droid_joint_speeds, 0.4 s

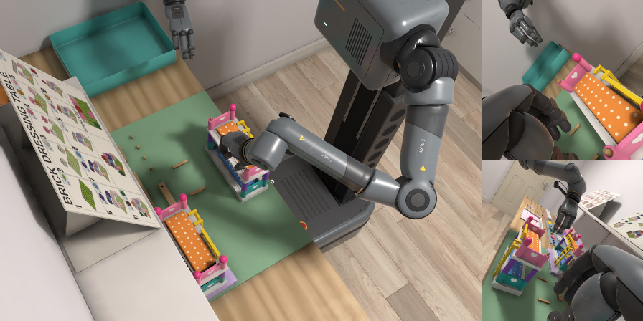R joints 68 103 -115 106 1 48 49, 427 -314 248, 10 32 -94, 27 90 34, 22, tips 17 28 123, 25 66 124, 6 66 124, -13 40 66. L joints 24 49 -37 122 70 -66 -40, 477 72 231, 18 -3 -98, 3 100 -2, 28, tips 17 -25 123, 26 -69 125, 6 -69 125, -13 -40 67. Torso joints 767. Base. Camera 860 647 1415, -29 -41 -86, -87 49 6

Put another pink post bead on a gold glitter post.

[0.00, 0.00, 0.00, 0.00, 0.00, 0.00, 0.00, 0.77, 0.000, 0.000, 0.000, 0.000, 0.000, 0.000, 0.000, 0.000, 0.000, 0.000, 0.000, 0.000, -0.09, -0.19, -0.14, -0.06, -0.83, 0.19, 0.71, 0.71, 0.000, 0.000, 0.000, 0.000, 0.000, 0.000, 0.000, 0.000, 0.000, 0.000, 0.000, 0.000, 0.000, 0.000, 0.000, 0.000]
